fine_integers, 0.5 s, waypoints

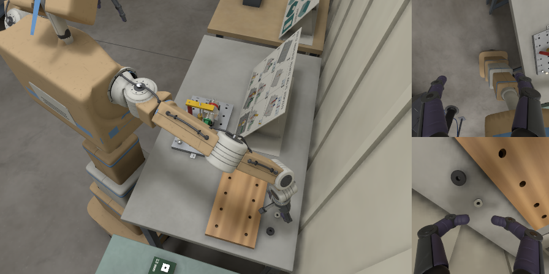R 153 -760 66, 15 -7 -99, 45 89 1, 36, tips 0 -26 130, 0 26 130. L 347 217 397, 0 0 -100, 0 -100 0, 126, tips 0 75 146, 0 -74 147. Base. Camera -347 -782 1207, 44 32 -84, 59 -81 0
15322,-75987,6599,6916,28965,-496,3602,0,-2649,12977,0,2613,13046,34653,21698,39655,-31414,-5,18,12610,0,7456,14602,0,-7402,14656,0,0,0

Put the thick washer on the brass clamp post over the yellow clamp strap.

14939,-76938,3093,6524,28994,-579,3611,0,-2609,12977,0,2588,13027,34634,21769,39663,-31423,-4,19,12610,0,7456,14602,0,-7402,14656,37,-30,6
